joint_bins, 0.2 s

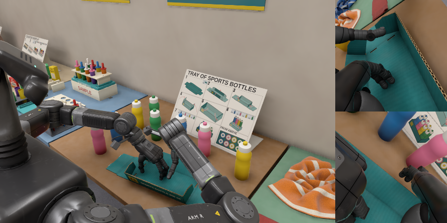R joints 69 27 -65 105 47 -92 55, 497 -64 50, -16 -3 -99, 97 18 -16, 96, tips 15 -36 106, 21 130 107, 4 130 108, -12 131 104, -31 125 84. L joints 81 37 -87 104 85 -50 -12, 446 28 17, 0 0 -100, -23 97 0, 70, tips 14 -3 124, 24 -88 125, 6 -87 124, -10 -41 65, -21 -39 59. Torso joints 242. Base. Camera -103 -510 699, 68 56 -48, 61 -79 -4

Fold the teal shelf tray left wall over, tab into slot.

122 134 127 148 125 120 139 255 128 128 128 128 128 128 128 128 128 128 128 128 128 128 128 128 128 128 128 128 128 128 176 128 128 128 128 128 128 128 128 128 128 128 128 128 128 128 128 128 128 128
